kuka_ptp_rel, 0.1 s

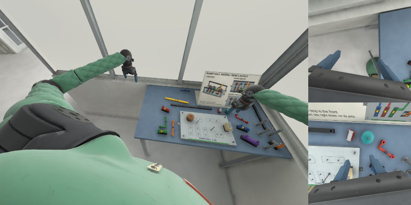R joints 78 46 -98 95 80 -74 13, 798 -260 102, -1 0 -100, 62 -79 -1, 58. L joints 19 68 -22 105 70 -94 22, 659 589 169, 0 0 -100, 0 -100 0, 110. Torso joints 800. Base. Camera 129 41 753, 54 31 -78, 50 -86 0

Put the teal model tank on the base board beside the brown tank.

R: PTP_REL {A1 0.09, A2 -1.27, A3 0.06, A4 -2.75, A5 0.88, A6 0.10, A7 -3.22}
L: PTP_REL {A1 -0.06, A2 0.09, A3 0.06, A4 0.12, A5 0.06, A6 0.01, A7 0.06}
